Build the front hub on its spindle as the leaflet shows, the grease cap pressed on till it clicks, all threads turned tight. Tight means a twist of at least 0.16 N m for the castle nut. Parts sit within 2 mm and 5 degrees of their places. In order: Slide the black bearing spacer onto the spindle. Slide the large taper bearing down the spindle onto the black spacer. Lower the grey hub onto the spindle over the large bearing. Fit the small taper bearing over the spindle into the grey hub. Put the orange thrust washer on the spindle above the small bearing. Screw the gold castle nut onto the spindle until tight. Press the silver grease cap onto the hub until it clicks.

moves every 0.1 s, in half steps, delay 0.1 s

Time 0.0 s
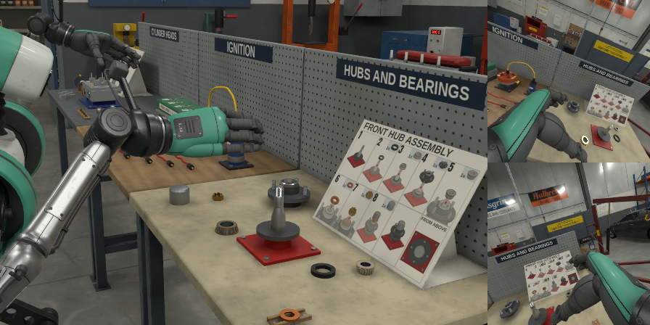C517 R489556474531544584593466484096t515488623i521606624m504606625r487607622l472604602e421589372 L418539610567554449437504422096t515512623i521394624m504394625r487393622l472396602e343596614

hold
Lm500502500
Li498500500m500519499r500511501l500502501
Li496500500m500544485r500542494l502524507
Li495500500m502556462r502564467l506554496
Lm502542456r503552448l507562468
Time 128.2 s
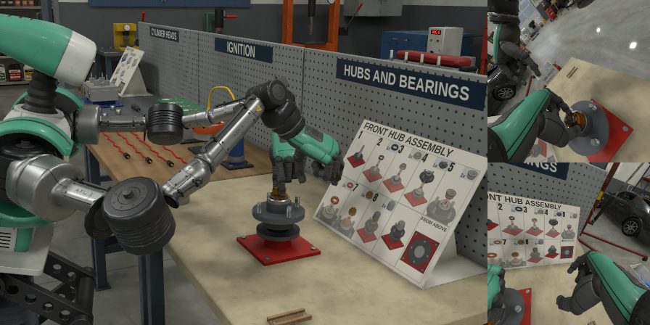C517 R537588517505594533599501484032t515514624i515579626m507543574r490541566l479539559e458582449 L521606553500600500488500599015t521474624i515432626m507455563r490457556l478458551e448581606

L498496501t500502500i500498500
L499484503t498508500i501492500m500501504r500502504l500502502
L499464503t496513500i500487500m500501506r500501503l501502503
L493440509500498500500t495516500i500484500r500502507l501502506e498458511
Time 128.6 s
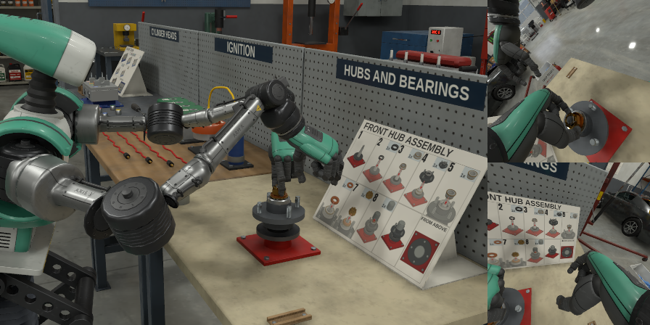C517 R537588517505594533599500484032t515514624i515579626m507543574r490541566l479539559e458582449 L521605553499600500488500599019t521477624i515429625m507455564r490457556l478459552e448580606

L484420519500494500500t496517500i500483500m499500506r500500504e495454527
L468434540500490500500t498518500i500483500m499500506r500500504l500501503
L449476557498486501500r500500502l500500502
L436516575498482501500t499508500i500495500r500500502l500500502
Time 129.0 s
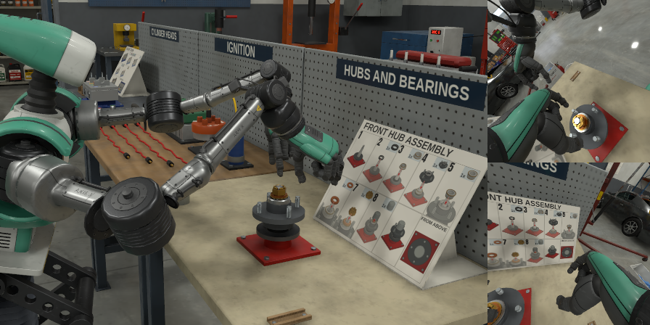C517 R537588517505594534599500484032t515514624i515579626m507543574r490541566l479539559e458582449 L518591556500600500485500599050t516497624i515407626m506456572r490458563l479461557e447574612

L430534581500480500500
L430536581501480502500r500501501
L429538579499480503500r500501501
L429538579499480503500
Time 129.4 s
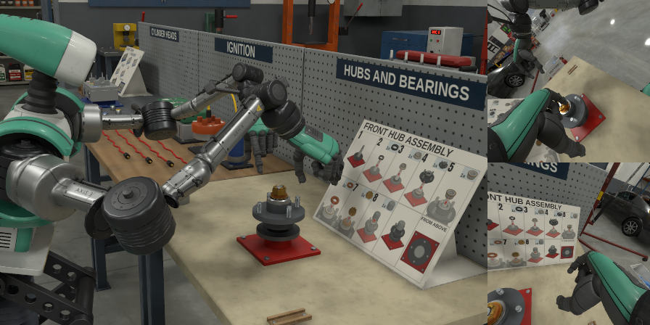C517 R537588518505594533599501484032t515514624i515579626m507543574r490541566l479539559e458582449 L504596572500600500472500596061t515505624i515402626m506456574r490459565l478461559e438586635

L430538581499480503500r500501501
L431538583501480502500
L430538581501480502500r500500501
L430538581501480502500
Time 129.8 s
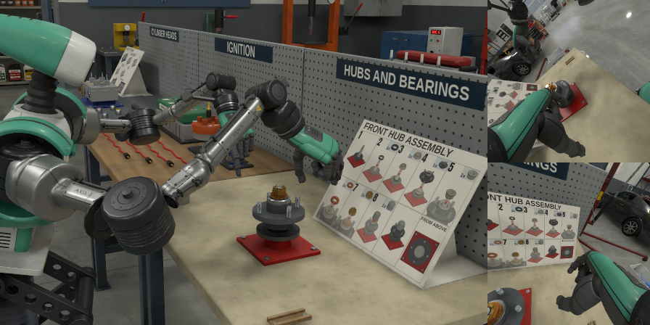C517 R537588518505594534599501484032t515514624i515579626m507543574r490541566l479539559e458582449 L490603588500600500458500591060t515505624i515402626m506456574r490460566l479461559e422594653

L430538581499480503500
L430538581499480503500
L430536581498482501500
L431536579500482500500
